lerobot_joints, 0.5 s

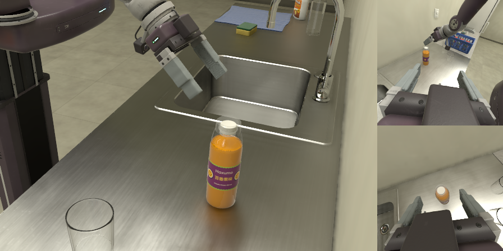R joints 9 29 7 118 1 -21 0, 566 -268 264, 72 -12 -68, -16 -99 0, 94. L joints 3 -3 34 141 -68 -70 8, 337 9 349, 45 -85 -29, -89 -46 -1, 94. Torso joints 887. Camera 761 -934 578, -27 81 -51, 94 34 4
{"right_j1.pos": 8.7, "right_j2.pos": 29.1, "right_j3.pos": 7.1, "right_j4.pos": 118.0, "right_j5.pos": 0.7, "right_j6.pos": -21.1, "right_j7.pos": -0.2, "right_grip.pos": 100, "left_j1.pos": 3.0, "left_j2.pos": -2.9, "left_j3.pos": 33.9, "left_j4.pos": 140.7, "left_j5.pos": -67.8, "left_j6.pos": -69.8, "left_j7.pos": 7.6, "left_grip.pos": 100, "t1.pos": 887.1}

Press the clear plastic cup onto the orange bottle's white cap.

{"right_j1.pos": 8.8, "right_j2.pos": 28.4, "right_j3.pos": 7.0, "right_j4.pos": 118.5, "right_j5.pos": 0.6, "right_j6.pos": -20.5, "right_j7.pos": -0.1, "right_grip.pos": 100, "left_j1.pos": 3.0, "left_j2.pos": -3.0, "left_j3.pos": 33.9, "left_j4.pos": 140.8, "left_j5.pos": -67.8, "left_j6.pos": -69.8, "left_j7.pos": 7.5, "left_grip.pos": 100, "t1.pos": 887.2}
